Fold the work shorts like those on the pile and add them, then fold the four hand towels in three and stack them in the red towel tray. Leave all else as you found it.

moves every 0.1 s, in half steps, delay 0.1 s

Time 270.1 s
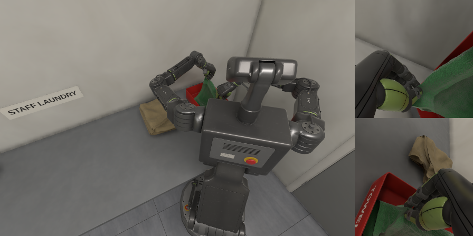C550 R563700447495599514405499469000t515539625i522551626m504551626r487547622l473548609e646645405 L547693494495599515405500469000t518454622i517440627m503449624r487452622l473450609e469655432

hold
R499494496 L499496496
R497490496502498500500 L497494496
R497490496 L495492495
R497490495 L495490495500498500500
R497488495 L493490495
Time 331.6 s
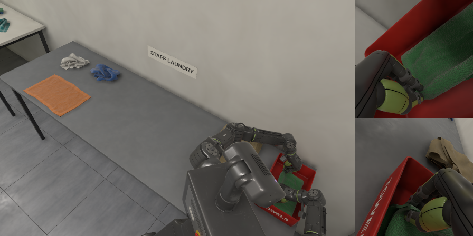C548 R644800381489599508420486559001t514536625i521553626m503552626r488548622l473549609e636744301 L674798424488599508416486553000t515463625i522449626m504450626r487453622l472451609e586736439

hold
hold
hold
R499498496
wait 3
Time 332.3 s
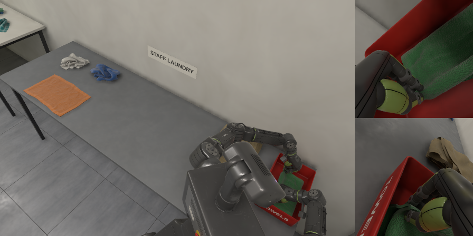C548 R644800381489599508420486558001t514536625i521553626m503552626r488548622l473549609e636744301 L674798424488599508416486553000t515463625i522449626m504450626r487453622l472451609e586736439

R496498499 L496500499
R493500502 L494504500
R491506503501500503500 L491508503502498501500
R488508504 L488510504501498503500
R488510504501500503500e497500509 L489512503501500503500
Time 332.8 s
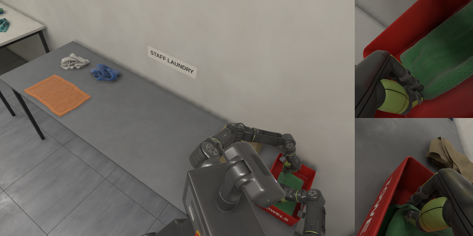C548 R643801381488599508420485558001t514536625i521553626m503552626r488548622l473549609e636745302 L673800424488599508416486553000t515463625i522449626m504450626r487453622l472451609e585736440

R489512503501500503500e499496510 L489512503503500503500
R493508502e499496508 L491510501
R496504501502500501500e499496508 L496504501
R496502499 L496502499
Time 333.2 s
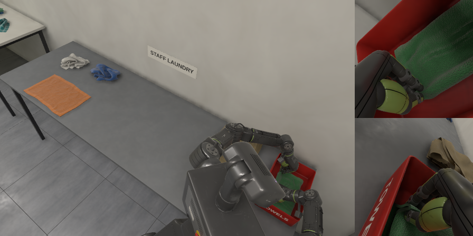C548 R641803383486599509420483558001t514536625i521553626m503552626r488548622l473549609e635745303 L671803426486599509416483552000t515463625i522449626m504450626r487453622l472451609e584738440

hold
hold
hold
R497498497t504532485i499480491m501491495r499500500l500502500 L498496499501502503500t504469486i498519491m501508495r500498500l500498500
R497498497501500503500t503517493i500492496m501500498r499507501l499505500 Lt502484493i499506497m500499497r500493500l499493501
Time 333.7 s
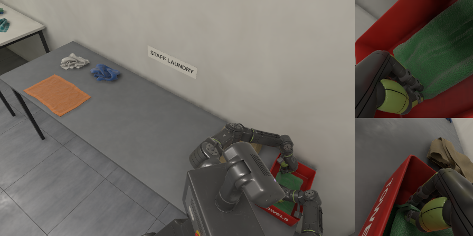C548 R641804383486599510420483558001t514536625i520553626m503552626r488548622l473549609e635745303 L670803426485598510417482553000t515463625i521448626m504450626r487453622l472451609e585737440

Rt501499498i501508500m501509499r500514500l499515500 Lt501501499i500492499m500489500r500486500l499484501
Rt501492500i501512500m501511500r500512500l499517501 L499496497t501508500m500486500r500484500l500484500
R497498497t501490500i500514500m500510500r501508499l500512500 Lt501511501i500487499m500488500r500489500l501488500
Rt501491501i500508499m500506500r500506500l501506500 Lm500494500r500494500l501495499
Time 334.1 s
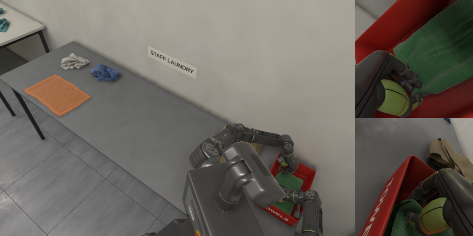C548 R641804383485598510421482558017t515531624i521564626m504563625r487561622l472565610e635745303 L671803426485598510417482553015t515468624i521440625m504436625r487437622l472434610e585737439

Rt500497500i500501499m500502500l501502499 Lt500503500i500495500m500499500
Re503492503
R499494497t500501500i500498500m500499500 L497494497i500502500
R496490499 L496490499
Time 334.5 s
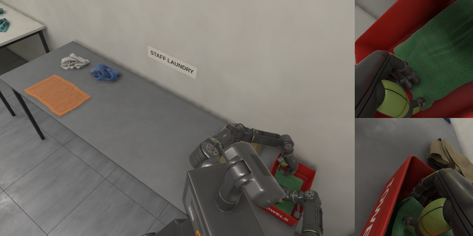C548 R641804383485598510421482558022t515528624i521565625m504565625r487565622l473567609e636744303 L670803426485598510417482553022t515471624i521435625m504435625r487435622l472433609e585737440

R492484499 L493484502
R489480501e507488498 L489480503
R488474504 L485474506
R485470508 L484470510
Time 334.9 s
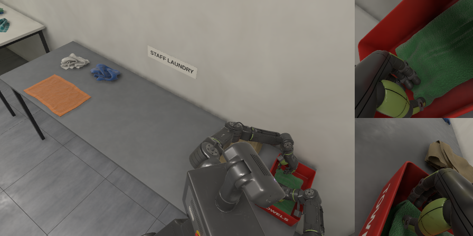C548 R639800384485598510421482558021t515529624i521565625m504565625r487565622l473567609e637742302 L669799427485598510417482553021t515472624i521435625m504435625r487435622l472433609e583736442

R480466510499500497500 L482466509499500497500
R477462511497500497500 L480462510497500497500
R475454511497500495500 L478454510496500494500
R478448510496500492500m500504501 L480448508496500492500
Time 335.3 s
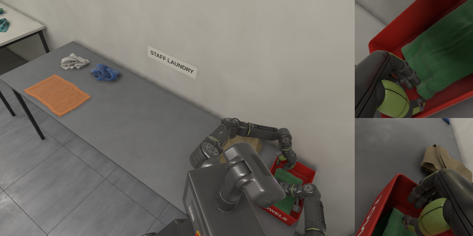C548 R636792387487599508421485559020t515529624i521565625m504562624r487565622l473567609e639739301 L665791430488599508416485553021t515472624i521435625m504435625r487435622l472433609e577733447

R483446507494500492500 L483446507496500492500
R489448503494500494500m500501500 L489448503496500494500e485480514
R494454500496500494500 L493452502496500494500e490482511
R496464499497500495500 L496462501e493486508
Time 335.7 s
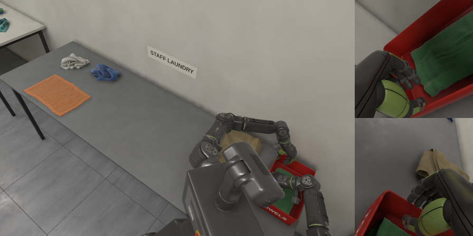C548 R633781388493600504420492559021t515529624i521565625m504565625r487565622l473567609e641733302 L663780431493600505416492553021t515472624i521435625m504435625r487435622l472433609e572729451

R496478499 L496480499498500499500
hold
L499496497
hold
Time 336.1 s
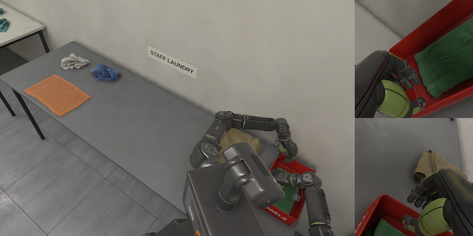C548 R633779388494600504420493559021t515529624i521565625m504565625r487565622l473567609e642731302 L663778431493600504416492553021t515472624i521435625m504435625r487435622l472433609e572728451

R497498497t500494500i500506500m500506500r500506500l500506500 Lt500506500i500494500m500494500r500493500l500493500
R488496498500502500500t500489500i500511500m500511500r500510500l500511500 L493496496501504498500t500511500i500489500m500489500r500490500l500488500
R477496499500506500500r500510500 L485494493499508497500r500490500
R465494499499510497500l500506500e505494491 L478494491499510497500m500494500
R455492502499514497500 L473494487499512497500
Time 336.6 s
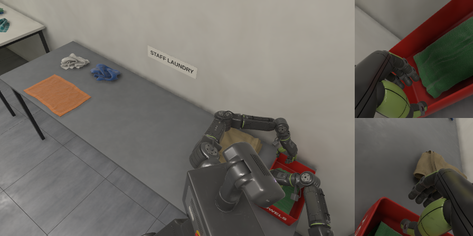C548 R630778389494600504422493562041t515519624i521575626m504575625r487575622l473578609e643731300 L661778431495600504418494557041t515481624i521425625m504425625r487425622l472422609e570728452

R444490505499516497500 L468492483499516497500
R434492503497520497500 L462492481497520497500
R429490504497520497500 L459490482497520497500
R429490504497520497500 L459490482497520497500
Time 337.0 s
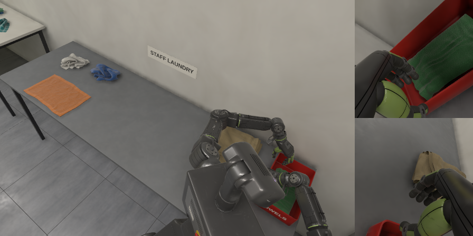C548 R618777390497600502430497572043t515518624i521576625m504576625r487576622l473579609e643730299 L654776428498600502426497567043t515482624i521424625m504424625r487424622l472421609e564728454

R437490505496518499500e501484511 L465492484497518497500
R451490503498516499500e500484513 L471494486497516497500
R464494501498512499500e499492510 L478496489498512499500
R473496499500508500500e499494510 L486496491500508500500
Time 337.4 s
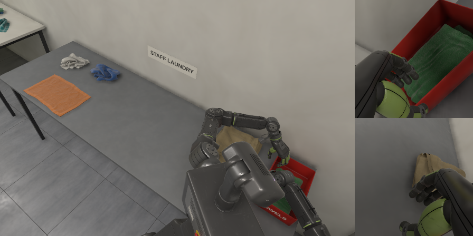C548 R606775391499600500440499580043t515518624i521576625m504576625r487576622l473579609e643727301 L647775425501600500435500576043t515482624i521424625m504424625r487424622l472421609e559728456

R484496499e499494508 L491496495
Re499500504
hold
hold
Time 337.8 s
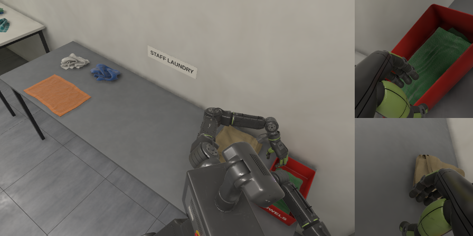C548 R603775391499600500442499582043t515518624i521576625m504576625r487576622l473579609e644726302 L646775424500600500437500577043t515482624i521424625m504424625r487424622l472421609e559728456

hold
hold
B499501500
B498502500
B496505501
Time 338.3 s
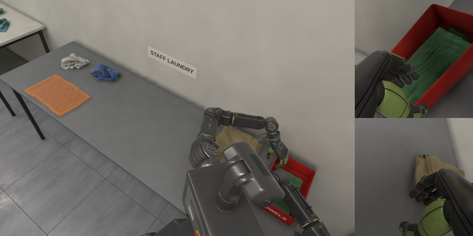C548 R603775392499600501442499582043t515518624i521576625m504576625r487576622l473579609e643726302 L645775424500600500437500577043t515482624i521424625m504424625r487424622l472421609e558728456

B493508502
B491511502
B489514502
B486517503
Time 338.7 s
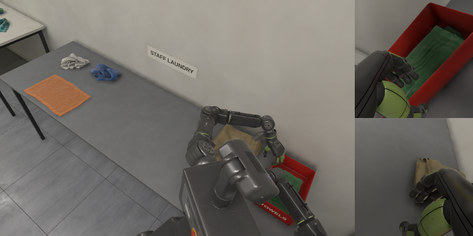C548 R598775394499600501442499581043t515518624i521576625m504576625r487576622l473579609e640726304 L641775428500600500436500577043t515482624i521424625m504424625r487424622l472421609e554728458

B483519503
B482522504
R497496497501500498500 B480524504
B478527505
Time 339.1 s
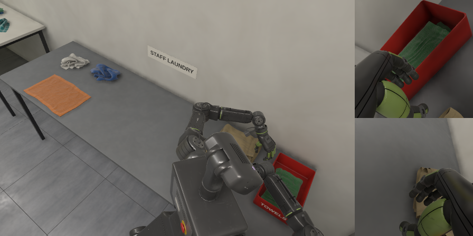C548 R586775402499600501441499581043t515518624i521576625m504576625r487576622l473579609e628726314 L629775436500600500435500576043t515482624i521424625m504424625r487424622l472421609e541728467

R498498499 B476529505
B473532506
B472533506
B470536506
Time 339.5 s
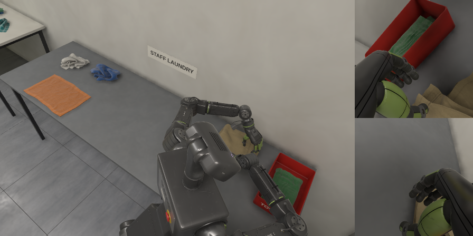C548 R570775413500600501439499579043t515518624i521576625m504576625r487576622l473579609e614726325 L612775448500600500434500575043t515482624i521424625m504424625r487424622l472421609e523728476

B468538506
B465541507
B464543508
B463544508
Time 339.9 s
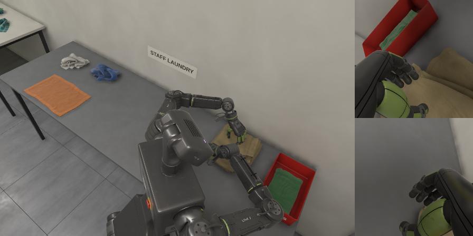C548 R549775426500600501438499578043t515518624i521576625m504576625r487576622l473579609e594726339 L590775461500600500432500574043t515482624i521424625m504424625r487424622l472421609e501728488

B462546508
B460547508
B459548509
R499498496 L499496496 B457550509
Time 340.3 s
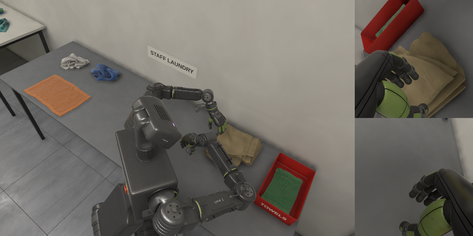C548 R524775441500600501436499577043t515518624i521576625m504576625r487576622l473579609e572726355 L564775477500600500431500572043t515482624i521424625m504424625r487424622l472421609e475728502

B456553509
B456553509
B454554510
B454554510
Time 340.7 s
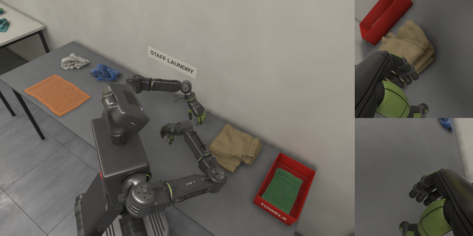C548 R499775455500600501434500575043t515518624i521576625m504576625r487576622l473579609e552726368 L538775492500600500429500570043t515482624i521424625m504424625r487424622l472421609e452728513

B453556510
B453556509
B452557510
B451557510
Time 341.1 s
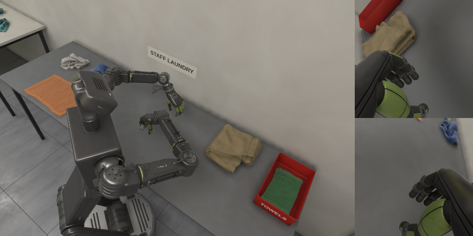C548 R464775473500600501431499573043t515518624i521576625m504576625r487576622l473579609e517726390 L502775512500600500427500568043t515482624i521424625m504424625r487424622l472421609e411728531

B451558510
B451558510
B451559511
B452557510
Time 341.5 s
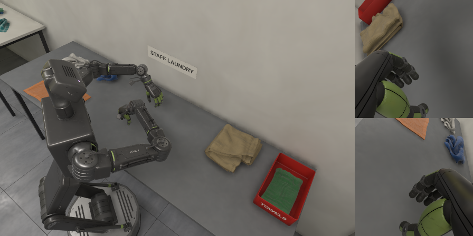C548 R432775489500600501429499570043t515518624i521576625m504576625r487576622l473579609e487726407 L468775528500600500424500565043t515482624i521424625m504424625r487424622l472421609e377728545

B451557510
B452557510
R499498496500500500500 L499496496500500500500 B452557510
B453556510
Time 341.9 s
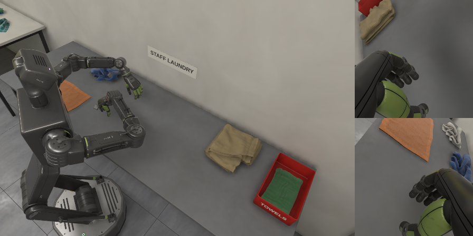C548 R399775503500600500427500568043t515518624i521576625m504576625r487576622l473579609e457726423 L434775544500600500422500563043t515482624i521424625m504424625r487424622l472421609e343728558

B453555510
B454554509
B454554509
B455553509
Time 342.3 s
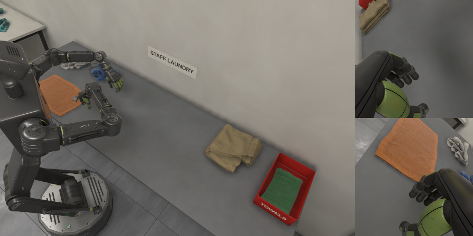C548 R368775516500600500425500566043t515518624i521576625m504576625r487576622l473579609e428726438 L402775558500600500421500561043t515482624i521424625m504424625r487424622l472421609e310728569

B457552509
L499498497 B458550509
B459548509
B461546508
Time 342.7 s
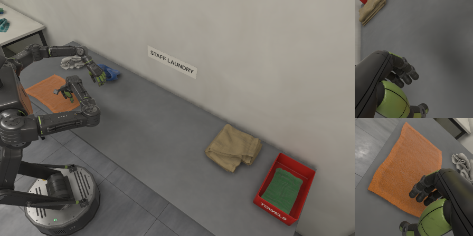C548 R338775527500600500423500564043t515518624i521576625m504576625r487576622l473579609e400726450 L371775570500600500419500559043t515482624i521424625m504424625r487424622l472421609e279728578

B463545508
B463544508
B465541507
B467539507
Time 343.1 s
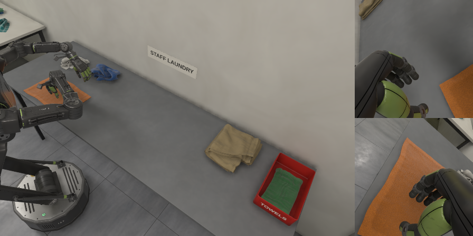C548 R313775536500600500422500562043t515518624i521576625m504576625r487576622l473579609e377726461 L345775579500600500418500557043t515482624i521424625m504424625r487424622l472421609e252728585

B469537506
B470535506
B473533506
B475531506
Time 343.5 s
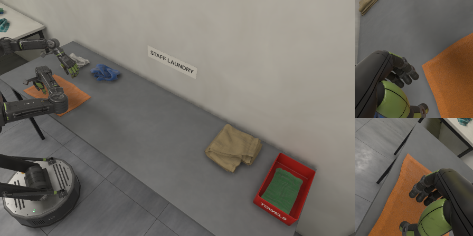C548 R292775542500600500420500561043t515518624i521576625m504576625r487576622l473579609e357726469 L323775586500600500417500555043t515482624i521424625m504424625r487424622l472421609e231728591

B476528505
B478525504
B481523504
B483521504
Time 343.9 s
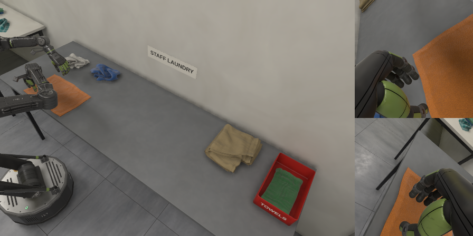C548 R276775547500600500420500560043t515518624i521576625m504576625r487576622l473579609e343726474 L307775591500600500416500554043t515482624i521424625m504424625r487424622l472421609e214728595

B485518503
B487515502
B490513502
B492510502
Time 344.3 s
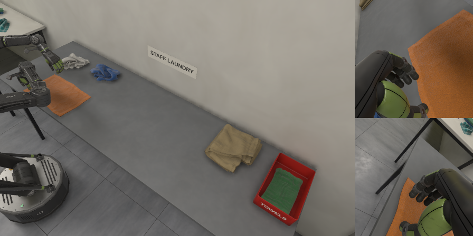C548 R267775550500600500419500559043t515518624i521576625m504576625r487576622l473579609e334726477 L297775595500600500415500553043t515482624i521424625m504424625r487424622l472421609e205728597

B494507501
B496504501
hold
hold
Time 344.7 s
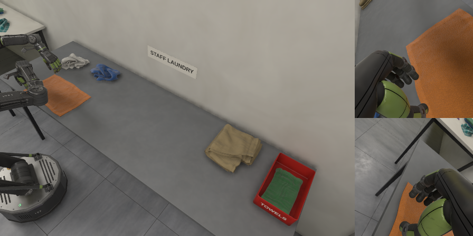C548 R264775551500600500419500559043t515518624i521576625m504576625r487576622l473579609e331726478 L294775595500600500415500553043t515482624i521424625m504424625r487424622l472421609e202728598

hold
hold
hold
hold
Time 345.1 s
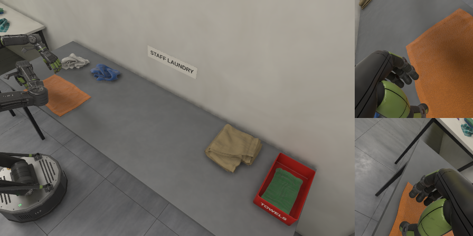C548 R264775551500600500419500559043t515518624i521576625m504576625r487576622l473579609e331726479 L294775595500600500415500553043t515482624i521424625m504424625r487424622l472421609e201728598

hold
hold
R501500498 L501498498
R503506505 L503504503
R504512514 L505512510500502500500
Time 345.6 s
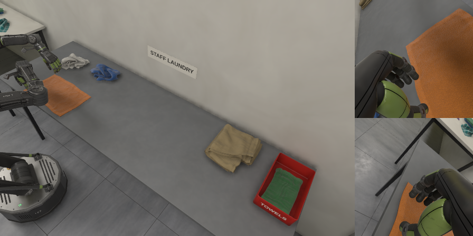C548 R264775551500600500419500559043t515518624i521576625m504576625r487576622l473579609e331726479 L294775595500600500415500553043t515482624i521424625m504424625r487424622l472421609e202728598

R506520521500502500500 L507522517
R506530527 L512530521500502500500
R508540532500502500500 L515540524500504500500
R510548535 L514548528
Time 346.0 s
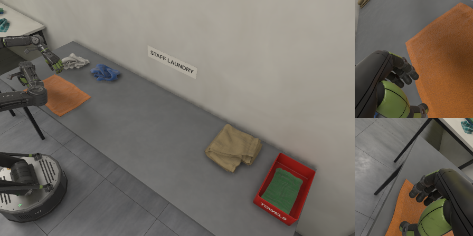C548 R266781557500600500420500559043t515518624i521576625m504576625r487576622l473579609e327730482 L296781600500600500416500554043t515482624i521424625m504424625r487424622l472421609e207731597

R510554533502502501500 L513554525501504498500
R508560528503504499500 L512560521501506498500
R506562519 L508560515
R503556511500502500500 L506556508502504501500
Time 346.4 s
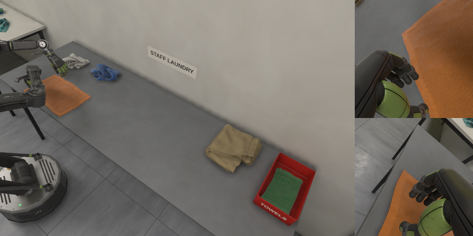C548 R268794564500600500421500561043t515518624i521576625m504576625r487576622l473579609e321738484 L299794606501600499418501557043t515482624i521424625m504424625r487424622l472421609e213737594

R501548504500502500500 L501548503
R500538500 L501538498
R501530498 L499528497
R499522497 L499522497
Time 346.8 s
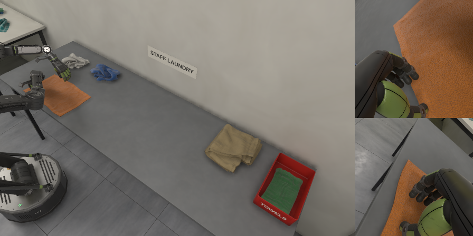C548 R268805565500600500421500562043t515518624i521576625m504576625r487576622l473579609e318743484 L300805607500600500419500559043t515482624i521424625m504424625r487424622l472421609e216741592

R499510497 L501510498
hold
L499496497
hold
hold
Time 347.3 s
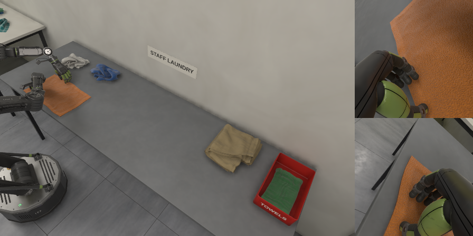C548 R268807565500600500421500562043t515518624i521576625m504576625r487576622l473579609e317744484 L300807607500600500419500559043t515482624i521424625m504424625r487424622l472421609e216742592

R499500496 L499500497
R499504496 L499502497
R499506497 L501504496
R501504498 L501504496
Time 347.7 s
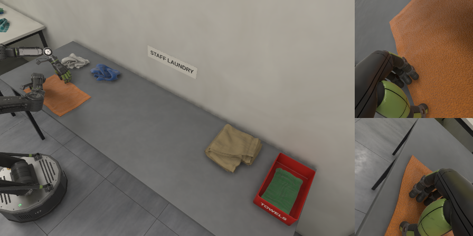C548 R268808565500600500421500562043t515518624i521576625m504576625r487576622l473579609e317744484 L300808607500600500419500559043t515482624i521424625m504424625r487424622l472421609e217742592

R499504497 L499504497
R499504497 L499504497
R499504497 L499504497
R501504496
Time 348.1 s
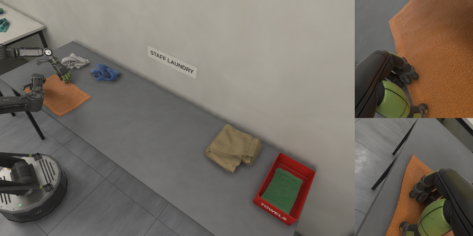C548 R268809565500600500421500562043t515517624i521576625m504576625r487576622l473579609e316744484 L300809607500600500419500559043t515483624i521424625m504424625r487424622l472421609e217742591

L499504497
Ri500501500 Li499499500
Lm500499500
hold
R499504497t500505500i500495500m500496500r500494500l500495500 Lt500495500i500504500m500505500r500505500l500505500
hold
Rm500496500r500494500l500495500 Li500504500r500505500l500505500
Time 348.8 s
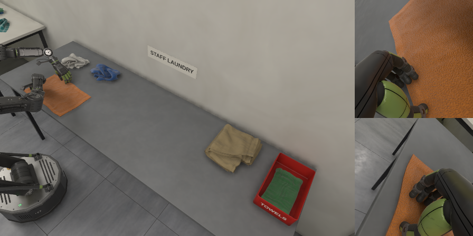C548 R268809565500600500421500562043t515518624i521575625m504576625r487575622l472578609e316745484 L300809607500600500419500558043t515482624i521424625m504424625r487425622l472422609e217743591

R501506496t500504500i500495500m500496500r500494500l500495500 Lt500496500i500504500m500505500r500505500l501505500
R501504496t500504500i500495500m500496500r500494500l500495500 L497504497t500496500i500504500m500505500r500505500l501505500
Ri500495500m500496500r500494500l500495500 Lt500496500i500504500m500505500r500505500l500505500
Rt500505500i500495500m500496500r500494500l500495500 Lt500496500i500504500m500505500r500505500l500505500
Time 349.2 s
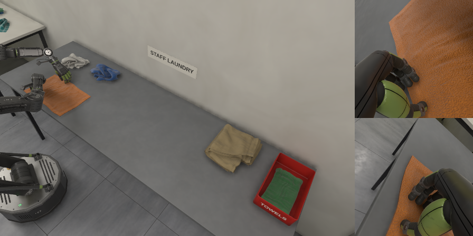C548 R268809565500600500421500562033t515521624i521570625m504570625r487567622l472571609e316745484 L300809607500600500419500558033t515478624i521430625m504431625r487432622l473429609e217743591

Rt500505500i500495500m500496500r500494500l500495500 L499506497t500495500i500504500m500505500r500505500l500505500
Rt500505500i500495500m500496500r500494500l500495500 Lt500495500i500504500m500505500r500505500l500505500
Rt500505500i500494500m500496500r500494500l500495500 L499504496500502500500t500495500i500504500m500505500r500505500l500505500
Rt500505500i500494500m500496501r500494500l500495500 Lt500494500i500504500m500505500r500505500l500505500
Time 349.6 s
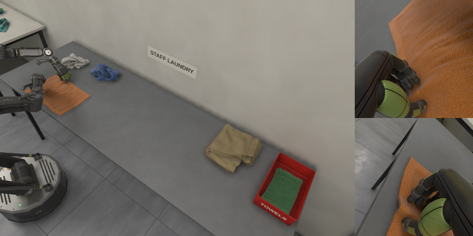C548 R268809565500600500421500562024t515526624i521564626m504565625r487559622l472564609e316745484 L300809607500600500419500558024t515475625i521435625m504437625r487438622l472436609e218743591

Rt500506500i500494500m500496501r500494500l500495500 Lt500494500i500504500m500505500r500506500l500505500
Rt500506500i500494500m500495500r500494500l500495500 Lt500494500i500504500m500505500r500506500l500505500
Rt501506500i500493500m500494500r500494499l500495500 Lt500494500i500504500m500505500r500506500l500505500
Rt501507499i500492499m500494499r500494499l500495500 Lt500494500i500504500m500505500r500506500l500505500
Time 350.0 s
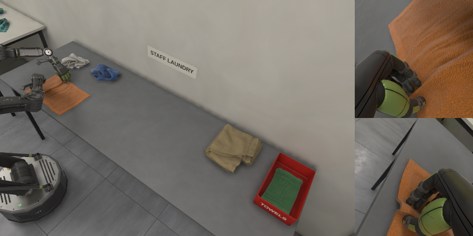C548 R268808565500600500421500562015t514529625i521558626m504560625r487552622l472558609e316745484 L300809607501600500419501559013t515469625i521440625m504443625r487445622l472442609e218743591

Rt501503499i500497499m500495500l500495500 Lt500493500i500504500m500505500r500506500l500505500
Rm500494499l500495500 L497506497t500492499i500505500m500506499r500505500l500505500
R502504494m500495500l500495500 Lt500496499i500505500m500506499l500505500
Rm500495500 L497504497i500505500m500506499
